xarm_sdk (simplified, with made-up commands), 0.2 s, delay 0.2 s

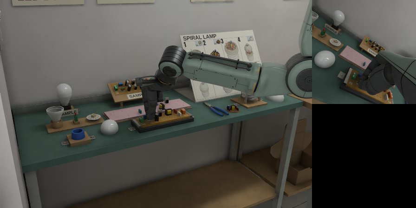R 503 -243 57, 4 -10 -99, 33 -94 11, 0, tips 19 46 149, 22 66 150, 8 54 76, -13 51 67. Base. Camera 482 715 472, 0 -93 -37, -100 0 1
arm.set_servo_cartesian([502.8, -242.5, 56.5, 173.9, -0.4, 19.6])
arm.set_gripper_position(0)
arm.move_thumb(19.4, 45.7, 148.7)
arm.move_index(22.0, 66.4, 150.5)
arm.move_middle(8.1, 54.2, 76.1)
arm.move_ring(-13.4, 51.2, 67.1)
base.move(0.0, 0.0, 0.0)

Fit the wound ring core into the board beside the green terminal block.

arm.set_servo_cartesian([502.6, -241.7, 52.6, 173.3, -0.2, 18.9])
arm.move_thumb(20.3, 57.1, 144.8)
arm.move_index(23.8, 55.3, 146.6)
arm.move_middle(8.0, 53.3, 76.5)
arm.move_ring(-13.4, 51.2, 67.0)
base.move(0.2, 0.0, 0.0)
